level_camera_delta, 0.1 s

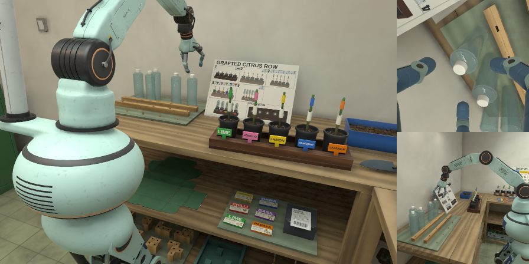R -30 234 1411, 14 94 32, -98 19 -12, 75, tips 0 -46 147, 39 23 147, -40 23 146. Base. Camera 474, 1 39 92, 100 -2 0

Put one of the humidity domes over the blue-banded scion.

R499513515502499501500t500500500i500500500m500500500
